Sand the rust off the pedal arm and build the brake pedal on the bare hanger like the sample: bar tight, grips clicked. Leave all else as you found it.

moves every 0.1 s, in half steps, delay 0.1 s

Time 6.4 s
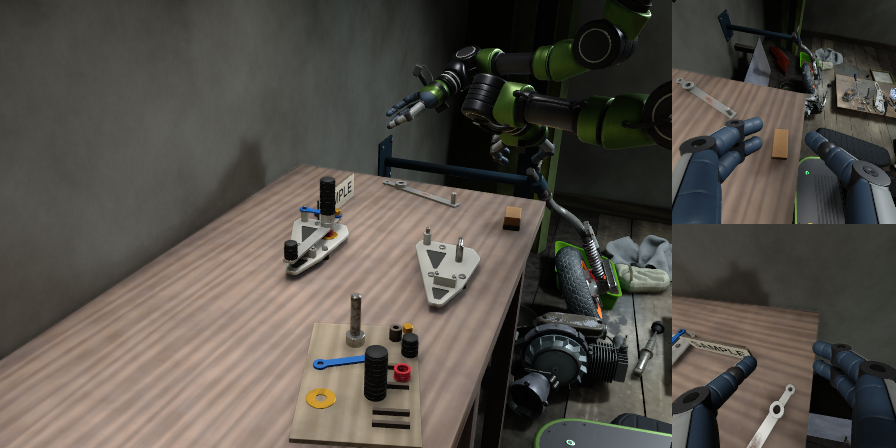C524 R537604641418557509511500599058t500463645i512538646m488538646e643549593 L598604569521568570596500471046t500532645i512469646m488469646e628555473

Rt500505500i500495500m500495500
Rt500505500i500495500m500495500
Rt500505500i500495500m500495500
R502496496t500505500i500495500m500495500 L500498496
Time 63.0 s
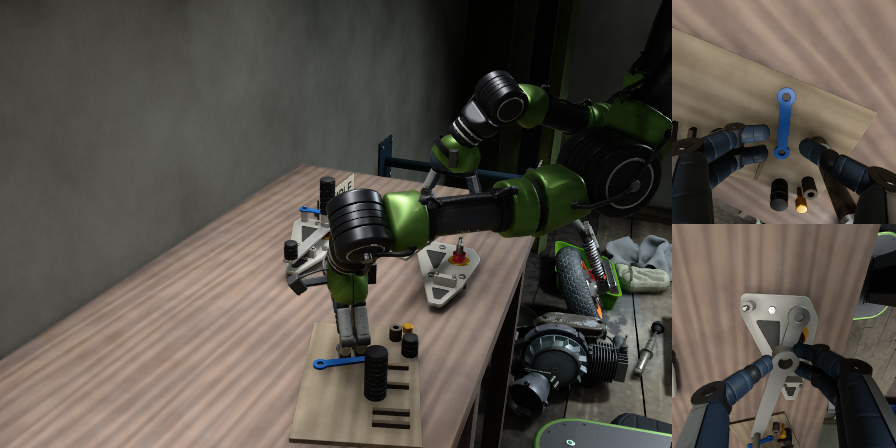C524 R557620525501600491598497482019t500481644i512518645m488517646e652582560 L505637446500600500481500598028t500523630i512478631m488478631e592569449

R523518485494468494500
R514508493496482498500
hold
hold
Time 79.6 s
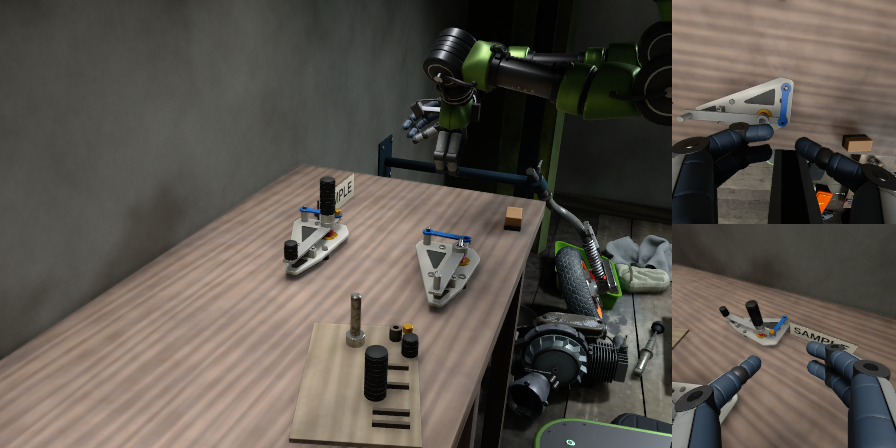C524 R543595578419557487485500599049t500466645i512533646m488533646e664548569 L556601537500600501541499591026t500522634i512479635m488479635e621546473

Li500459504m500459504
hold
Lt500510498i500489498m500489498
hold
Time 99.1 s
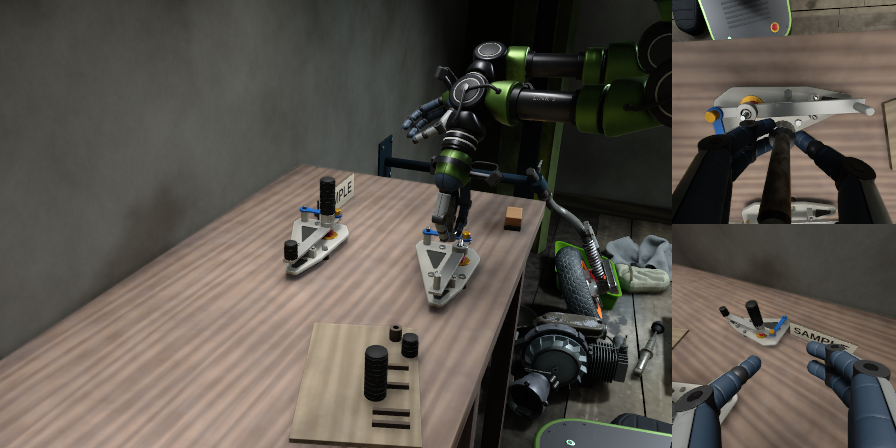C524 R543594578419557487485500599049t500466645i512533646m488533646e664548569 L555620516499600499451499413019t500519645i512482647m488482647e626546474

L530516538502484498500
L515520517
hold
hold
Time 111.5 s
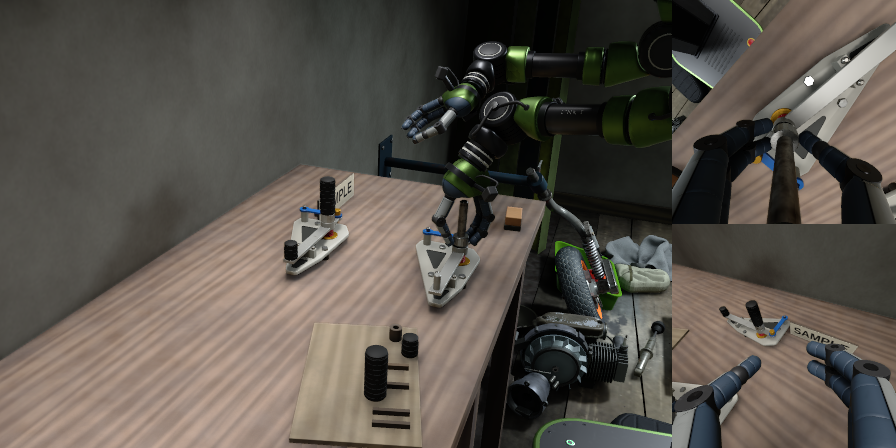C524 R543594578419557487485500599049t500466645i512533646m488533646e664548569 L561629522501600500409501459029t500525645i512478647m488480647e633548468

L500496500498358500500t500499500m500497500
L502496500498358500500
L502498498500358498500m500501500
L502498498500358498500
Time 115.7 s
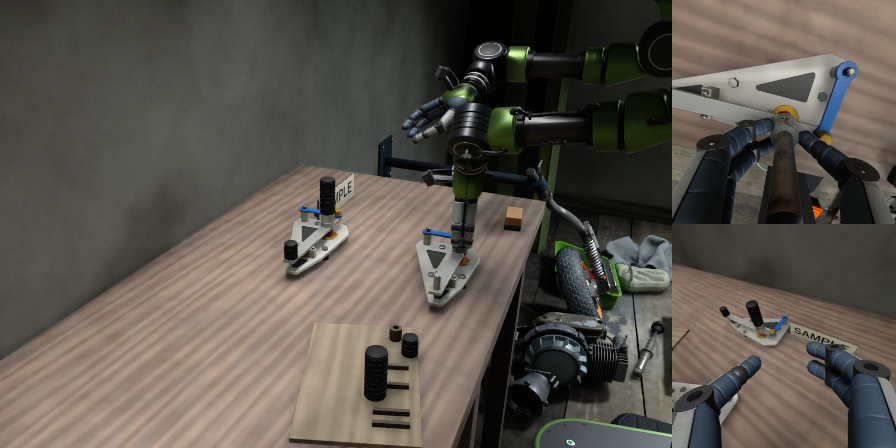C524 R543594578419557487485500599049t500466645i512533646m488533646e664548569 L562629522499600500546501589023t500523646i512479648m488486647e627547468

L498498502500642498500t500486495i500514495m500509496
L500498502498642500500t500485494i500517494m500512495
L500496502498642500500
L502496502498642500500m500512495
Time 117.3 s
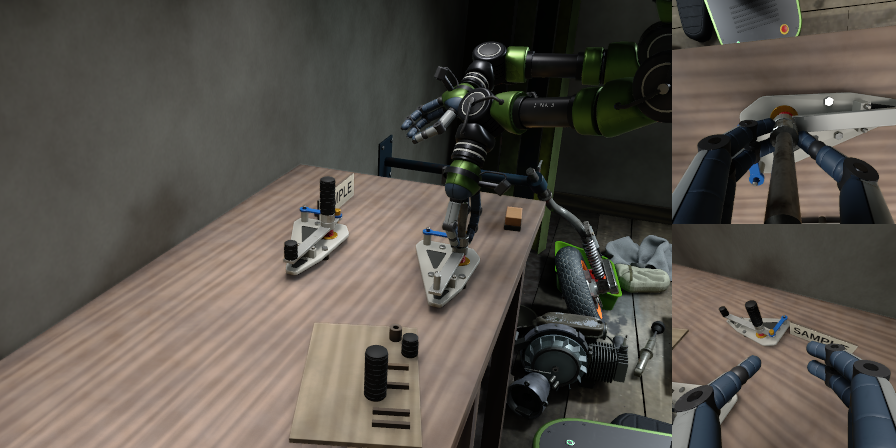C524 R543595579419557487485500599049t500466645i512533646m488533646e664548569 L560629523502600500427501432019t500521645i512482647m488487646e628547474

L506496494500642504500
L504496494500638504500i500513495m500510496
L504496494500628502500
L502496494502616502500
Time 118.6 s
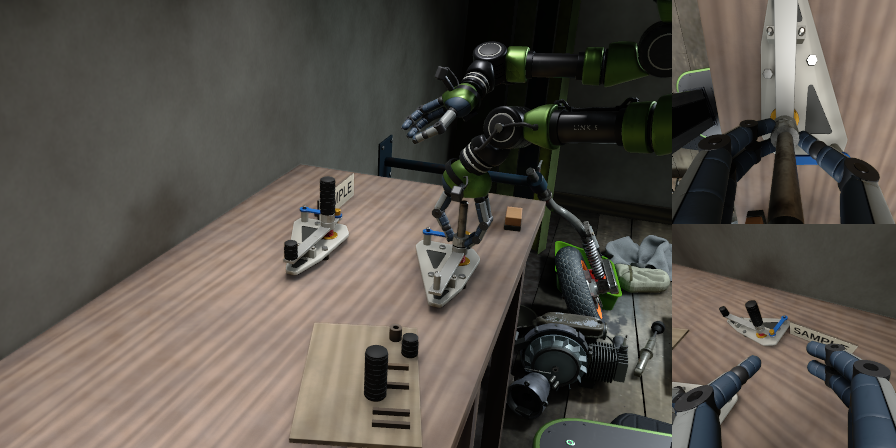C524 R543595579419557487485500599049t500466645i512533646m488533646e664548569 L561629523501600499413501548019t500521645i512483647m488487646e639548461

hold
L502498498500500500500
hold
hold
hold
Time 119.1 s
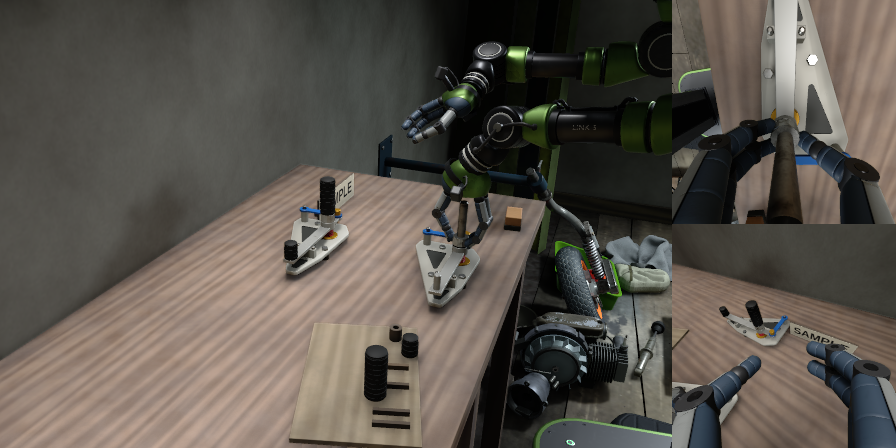C524 R543595579419557487485500599049t500466645i512533646m488533646e664548569 L561629523501600499413502549019t500521645i512483647m488487646e639548461

L500498496500470504500t500489496i500510496m500507497
L498496496500438504500t500496499i500503499m500502499
L498496494500408504500t500501500i500499500m500499500
L498496494500388502500t500502500i500497500m500498500
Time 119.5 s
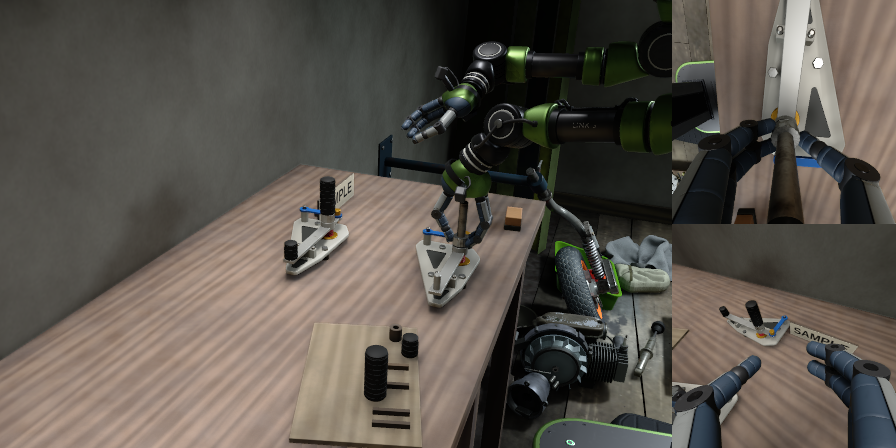C524 R543595579419557487485500599049t500466645i512533646m488533646e664548569 L561629523501600499404501528021t500523645i512482647m488487646e638548462

L498496494500374502500t500502500i500496500m500497500
L498496496500364504500t500503500i500495500m500496500
L498496498498360502500t500504500i500494500m500490500
L498496500498358502500t500503500m500490500
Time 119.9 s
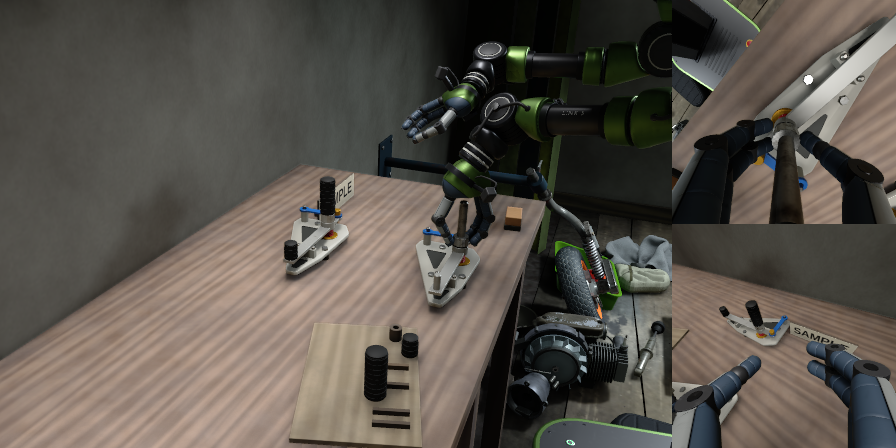C524 R543594578419557487485500599049t500466645i512533646m488533646e664548569 L561629522501600501412501453029t500526645i512478647m488482647e631547471

L498498500498358500500t500499500m500493500
L500498498498358500500i500499500m500498500
L502496498498358500500
L502496498498358500500
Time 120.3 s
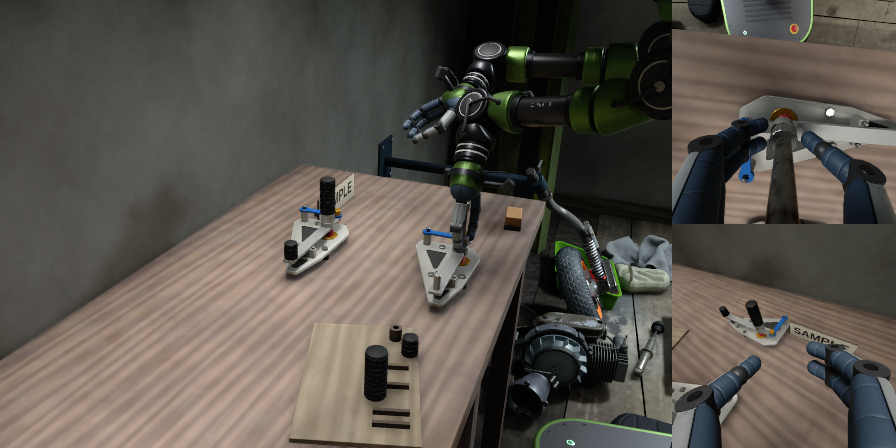C524 R543595579419557487485500599049t500466645i512533646m488533646e664548569 L561629522500600501469501405036t500527645i512475647m488474647e622545479

L502496498500358498500
L502498498500358498500
L502498498500358498500
L502498498500358498500
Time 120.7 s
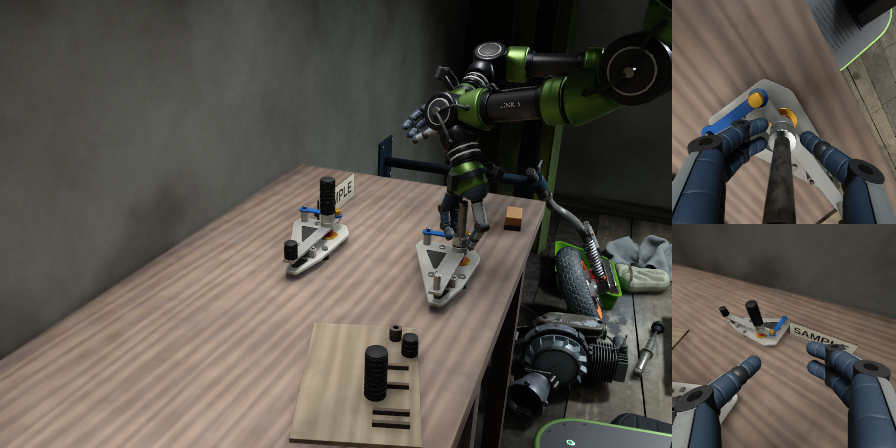C524 R543594579419557487485500599049t500466645i512533646m488533646e664548569 L561629523499600501554501416035t500526645i512475647m488474647e613541484

L502498498500358500500
L502498498500358500500
L502498500500358500500
L504498500502358500500
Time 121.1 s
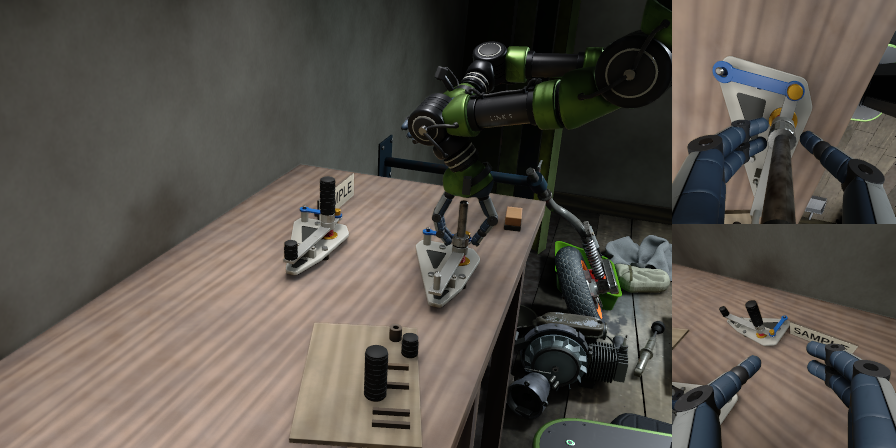C524 R543595579419557487485500599049t500466645i512533646m488533646e664548569 L561629523499600499600501498034t500526645i512475647m488474647e613543478

L504498500502358500500
L502498500502358500500
L502498500502356500500
L502500500502356500500
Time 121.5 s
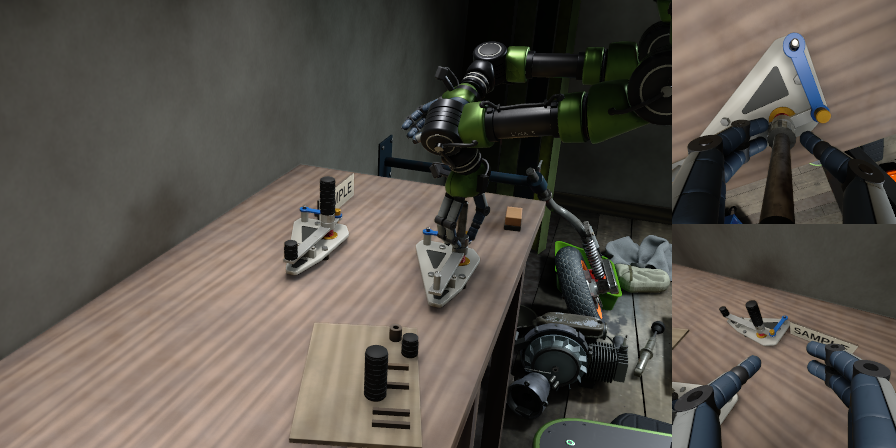C524 R543594578419557487485500599049t500466645i512533646m488533646e664548569 L561629523500600499565501576034t500526645i512475647m488475647e624547469

L502500498502360502500
L500498498502364502500
L500498500502372502500
L500498500502384502500
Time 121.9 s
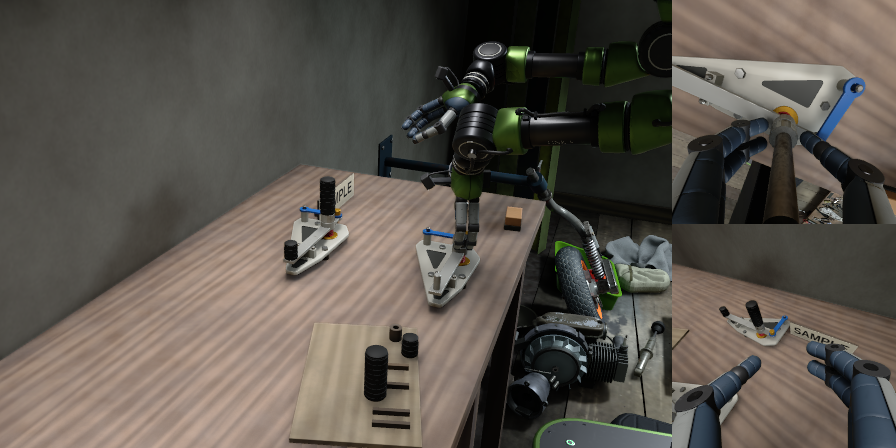C524 R543594578419557487485500599049t500466645i512533646m488533646e664548569 L561629523501600499484501599034t500526645i512475647m488475647e636548463

L500498502500400504500
L500498502502430504500
hold
hold
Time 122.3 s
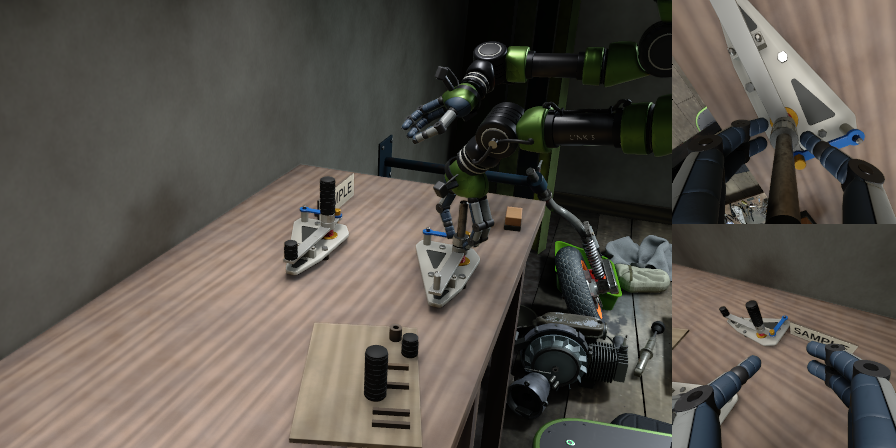C524 R543594578419557487485500599049t500466645i512533646m488533646e664548569 L561629523500600500437500577034t500526645i512475647m488475647e639548461

L502500500500498500500
hold
hold
L504498498500504500500t500498501i500503500m500502500
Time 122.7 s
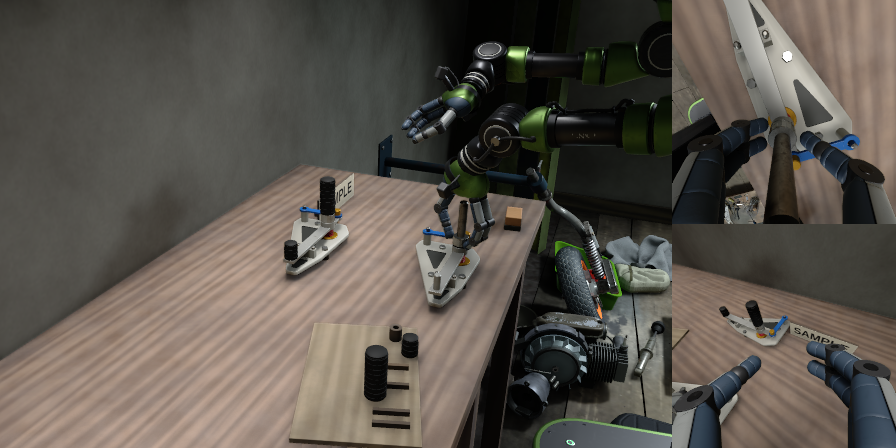C524 R543594578419557487485500599049t500466645i512533646m488533646e664548569 L561629523500600500433499574034t500526645i512475647m488475647e639548461

L504498498498514500500t500496501i500506500m500505500
L504500496498542500500t500496500
L502500498498572500500t500494500i500506500m500505500
L502500498500602500500t500499500i500506500m500505500
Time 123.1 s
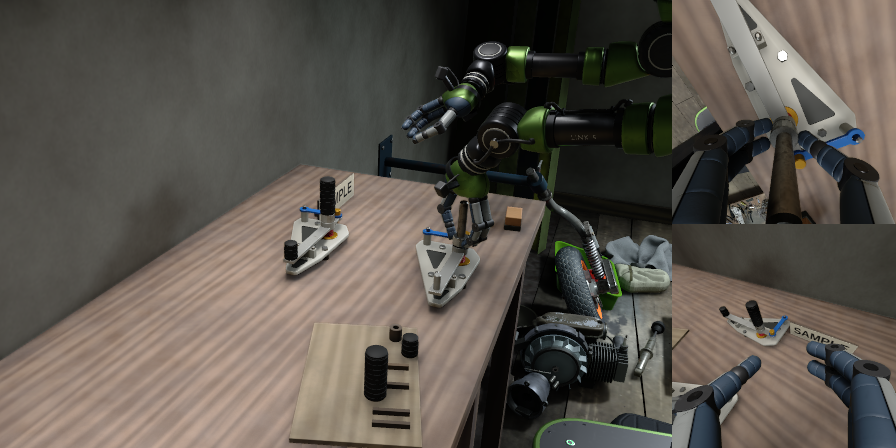C524 R543594578419557487485500599049t500466645i512533646m488533646e664548569 L561629523500600499445501583027t500523646i512480647m488479647e639548461

L502498500502622498500i500506500m500505500
L502498500502634500500i500501499m500505500
L500498502502638500500m500505500
L500498502502640500500i500501499m500505500
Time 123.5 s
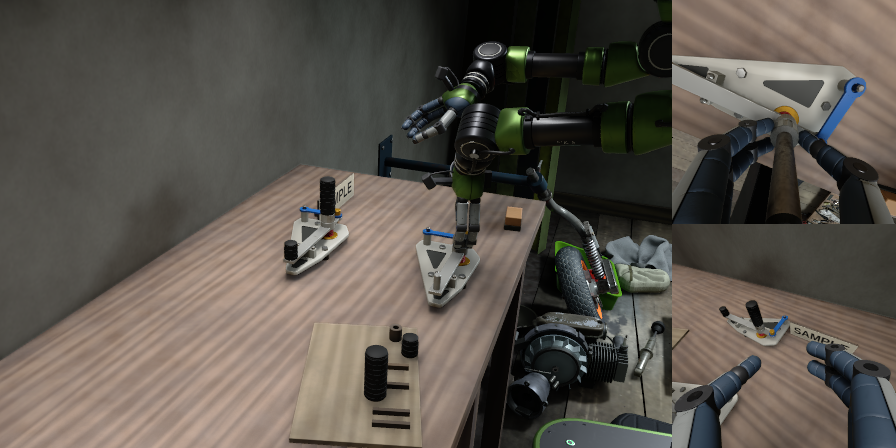C524 R543594578419557487485500599049t500466645i512533646m488533646e664548569 L561629523499600499525501597024t500523646i512480647m488484647e630548466

L500498502500642498500t500494498i500507498m500503499
L500498500500642498500t500488496i500512497m500507497
L500498502498642498500t500483494i500516495m500512495
L502498502498642500500t500485494i500516495
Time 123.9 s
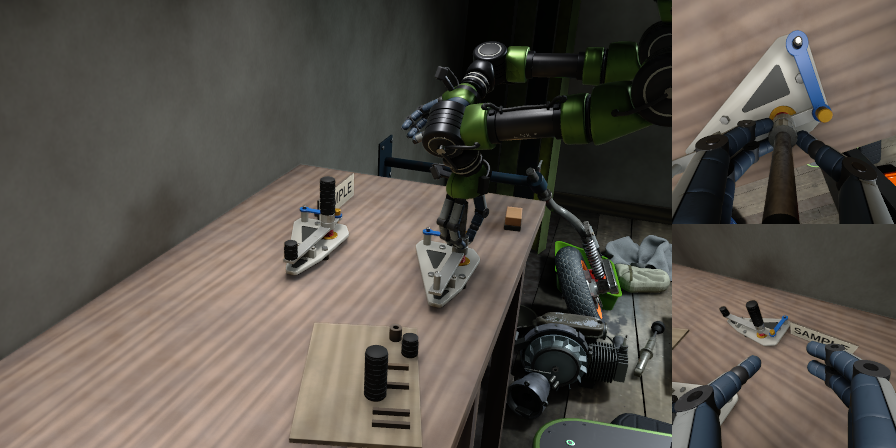C524 R543594578419557487485500599049t500466645i512533646m488533646e664548569 L561629522499600500585500552020t500520645i512480647m488485647e620546472

L502496502498644500500m500512495
L502496502498644500500
L502496502498644500500m500513495
L504496502498642500500t500487495
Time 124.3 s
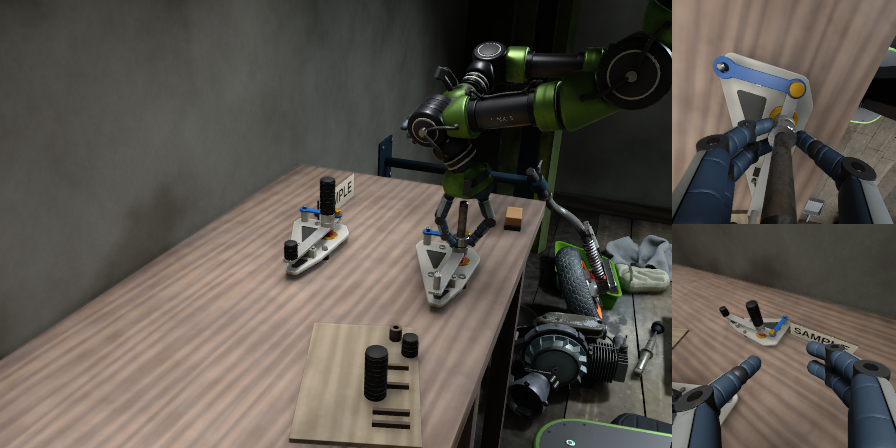C524 R543595578419558487485500599049t500466645i512533646m488533646e664548569 L561629522499600501591501458019t500519645i512481647m488485647e611541482

L504498502498642500500
L504498502498642500500
L506498502498644500500
L506498502498644502500
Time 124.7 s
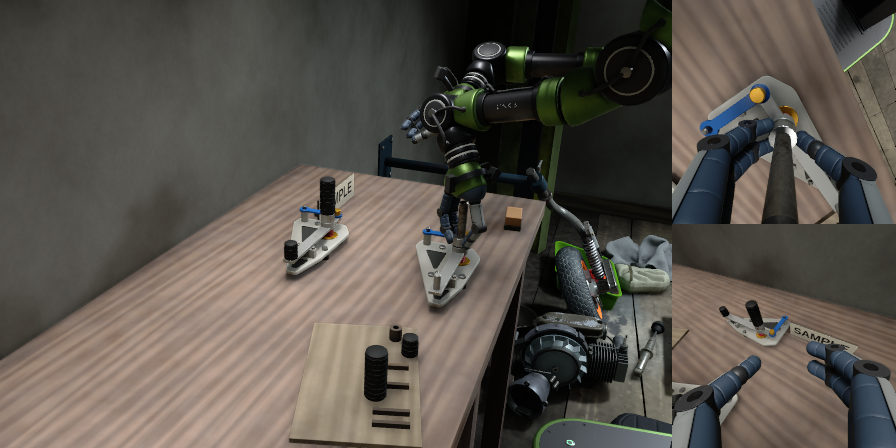C524 R543595578419558487485500599049t500466645i512533646m488533646e664548569 L560629522501600501537501407019t500520645i512481647m488485646e613541484

L506498500498644502500
L506498500498644502500
L508498498498644504500
L506498498500644504500
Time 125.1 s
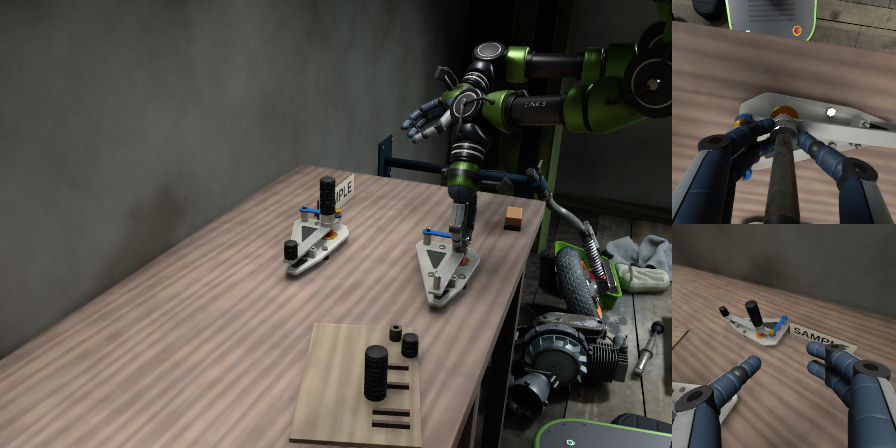C524 R543595579419557487485500599049t500466645i512533646m488533646e664548569 L560629523502600501453501412019t500521645i512482647m488486646e622545479

R502498498 L506498496500644504500i500513495m500510496
L506498496500642502500
L504498496500640504500
L504498496502630502500
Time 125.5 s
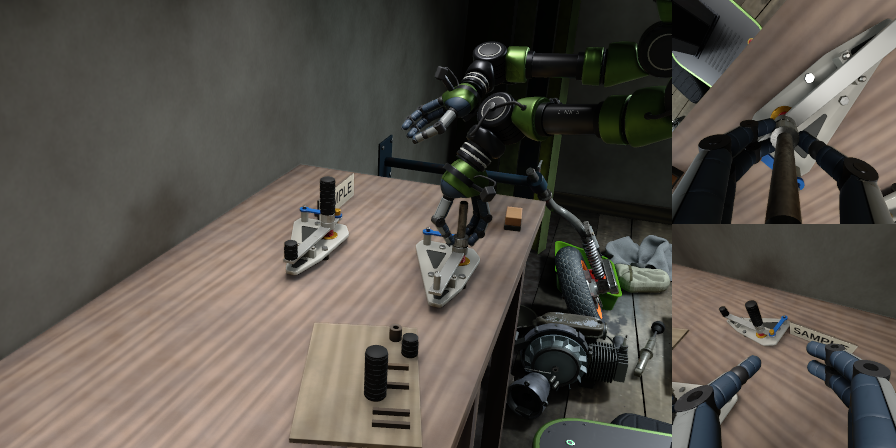C524 R543595579419557487485500599049t500466645i512533646m488533646e664548569 L561629523502600499402502479019t500521645i512483647m488487646e633548468

L504498496502616504500
L502496496502590504500
L500496496502552504500
hold
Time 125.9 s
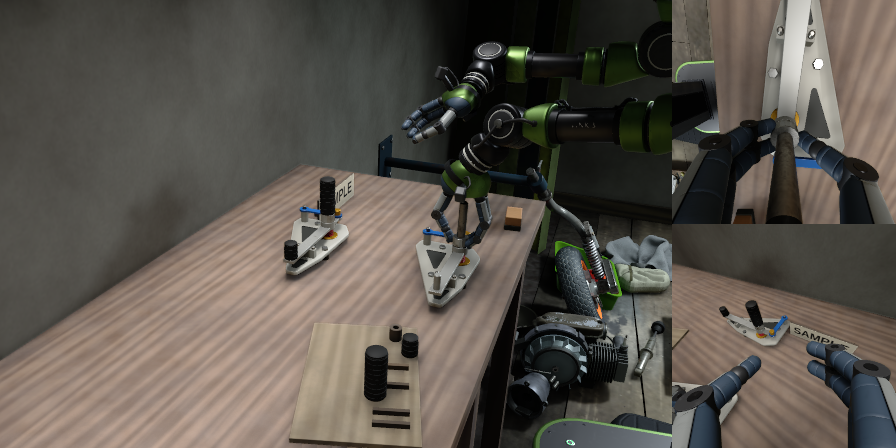C524 R543595579419557487485500599049t500466645i512533646m488533646e664548569 L561630523501600499410501544019t500521645i512483647m488487646e639548462

L498496498502506502500
hold
hold
hold
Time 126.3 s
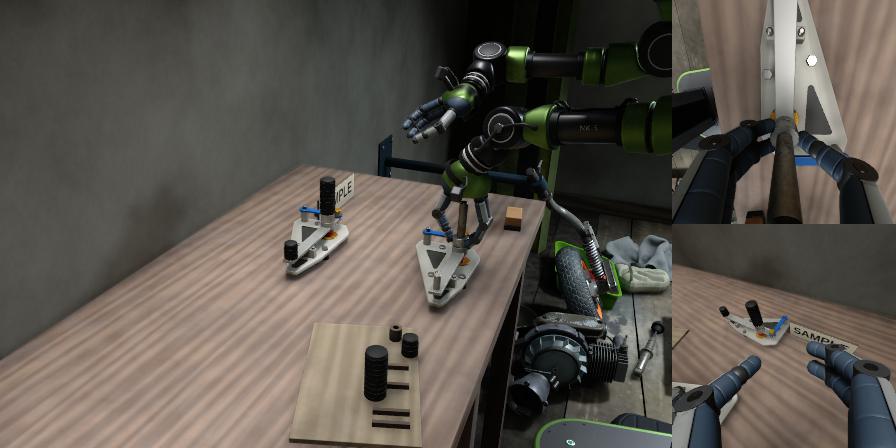C524 R543595579419557487485500599049t500466645i512533646m488533646e664548569 L561630523501600500413501548019t500521645i512483647m488487646e639548461

L500496496500466502500t500491497i500507497m500505498
L500496496500432502500t500499500i500501500m500501500
L500498496500400502500t500501500i500498500m500499500
L498498496500384502500t500502500i500497500m500497500
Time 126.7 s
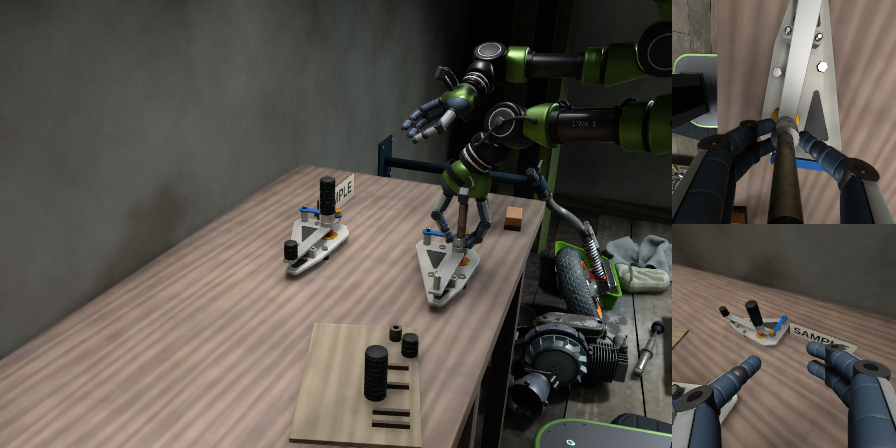C524 R543595579419557487485500599049t500466645i512533646m488533646e664548569 L561629523501600500403501526022t500523645i512482647m488486646e639548462

L498498496500372502500t500503500i500496500m500496500
L498496496498364502500t500504500i500493500m500491500
L500496498498360502500t500504500m500490500
L500496500498358502500t500501500
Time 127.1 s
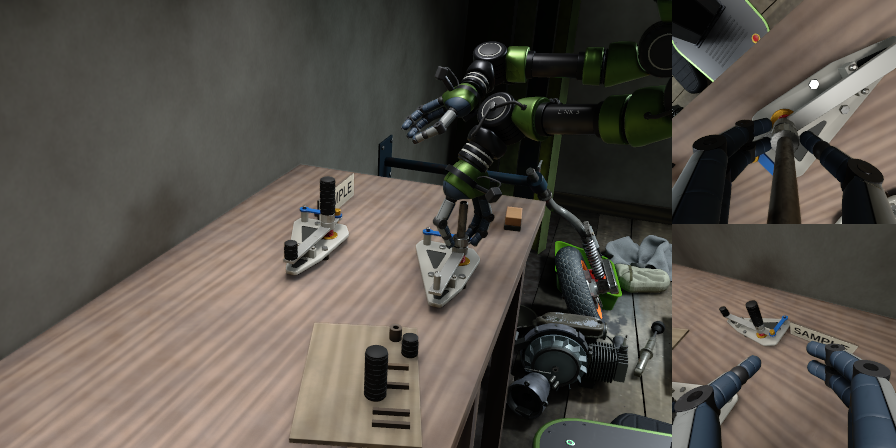C524 R543594578419557487485500599049t500466645i512533646m488533646e664548569 L561629522501600501414501449032t500527645i512477647m488479647e632548469

L500498500498358502500t500498500m500497500
L500498498498358500500t500498500
L502498498498358498500m500501500
L502496498500358498500
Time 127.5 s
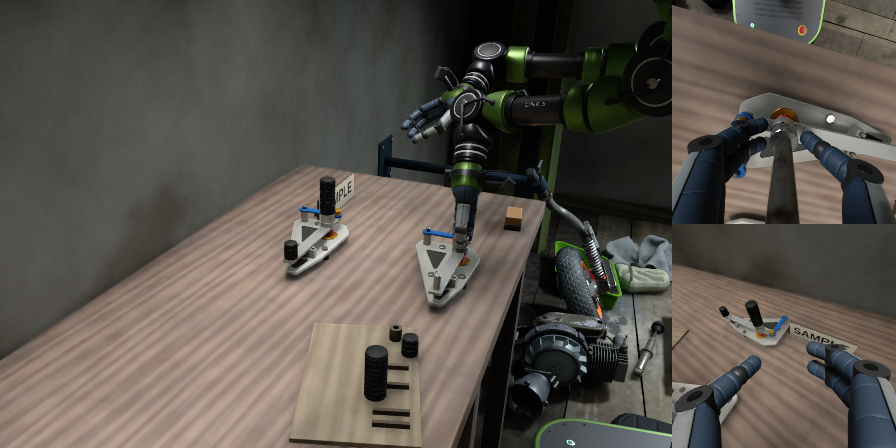C524 R543595579419557487485500599049t500466645i512533646m488533646e664548569 L561630522499600500495500400035t500526645i512475647m488474647e619544482

L502496498500358498500
L502496498500358498500
L502498498500358498500
L502498498500358498500
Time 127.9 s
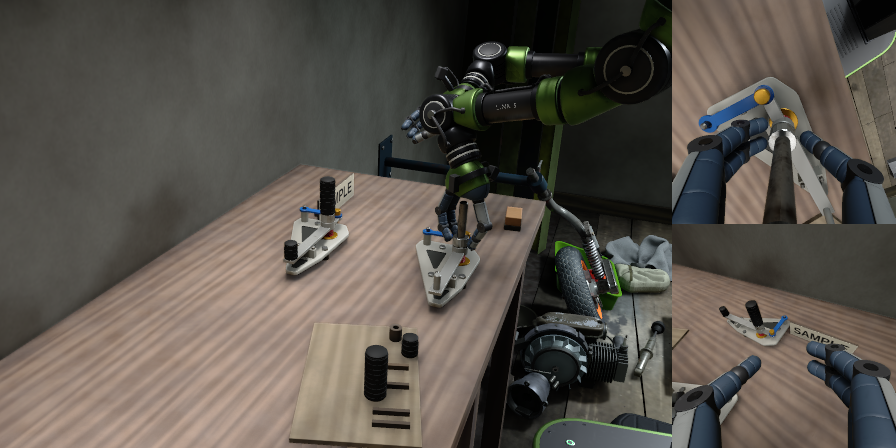C524 R543595579419557487485500599049t500466645i512533646m488533646e664548569 L561629523500600500566501425035t500526645i512475647m488475647e612541484

L502498498500358500500
L502498498500358500500
L504498498500356500500
L504498500502356498500
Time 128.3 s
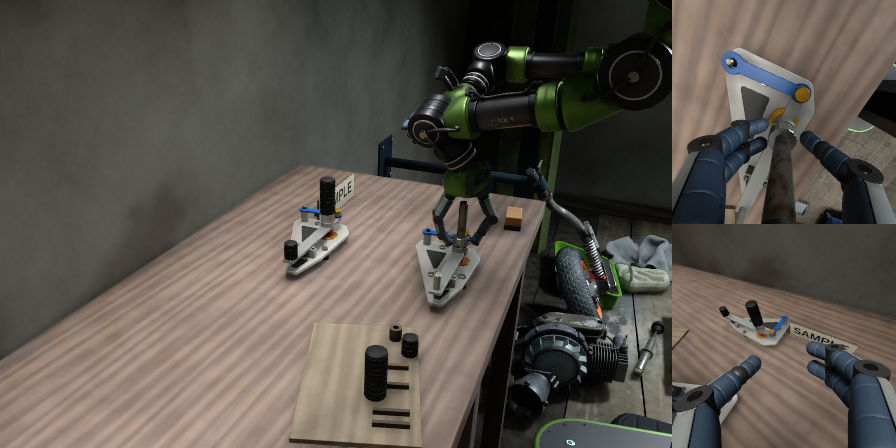C524 R543595578419557487485500599049t500466645i512533646m488533646e664548569 L561629523499600500600501502035t500526645i512475647m488475647e611542479

L504498500502358498500
L502498500502358500500
L502500500502358500500
L502500500502358502500
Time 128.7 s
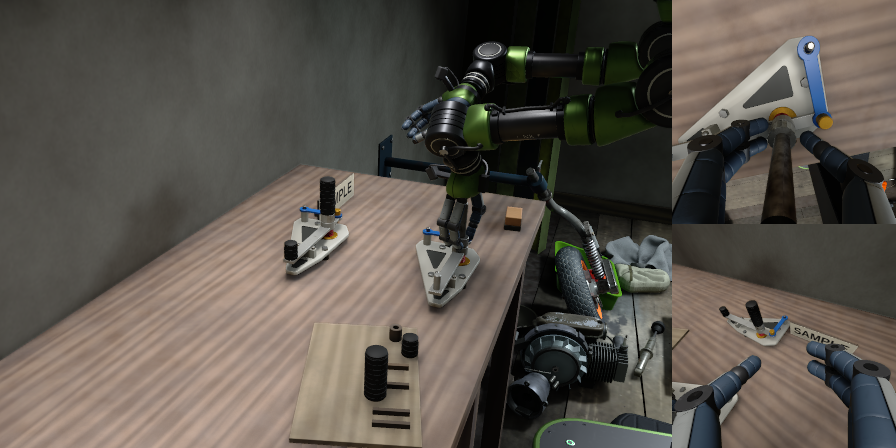C524 R543595578419557487485500599049t500466645i512533646m488533646e664548569 L561629523500600499562501579035t500526645i512475647m488475647e621546471

L500500500502360502500
L500498498500364502500
L500498500500374502500
L500498500502388502500
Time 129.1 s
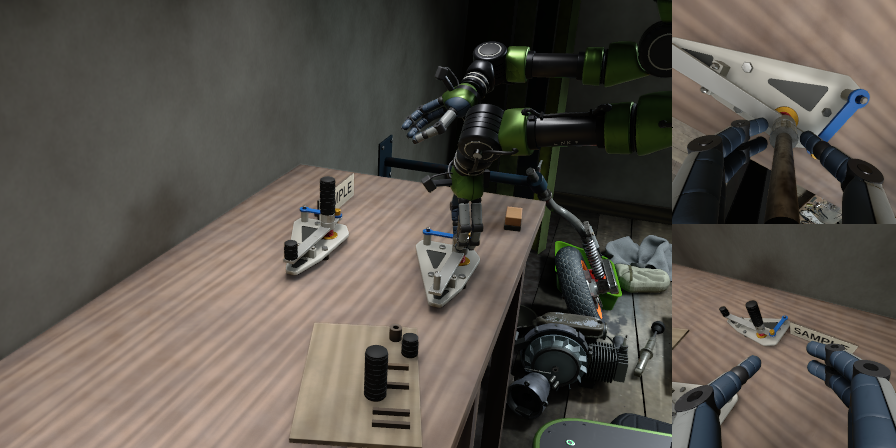C524 R543594578419557487485500599049t500466645i512533646m488533646e664548569 L561629523501600499480501598035t500526645i512475647m488475647e634548464

L500498502502404504500
L500498502502436504500
hold
hold
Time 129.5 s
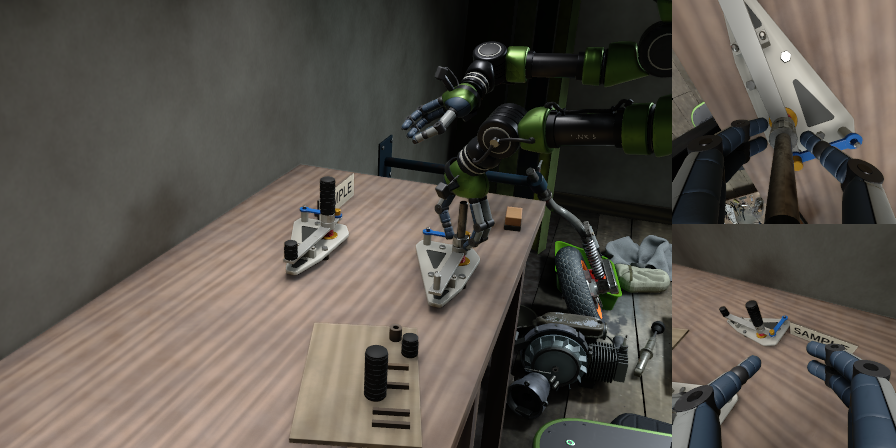C524 R543595578419557487485500599049t500466645i512533646m488533646e664548569 L560629523499600500433500574035t500526645i512475647m488475647e639548461

hold
hold
L504498498500504500500t500496500i500505500m500504500
L504500498500514500500t500495500m500505500
L504500498500542498500t500495500i500506500m500505500
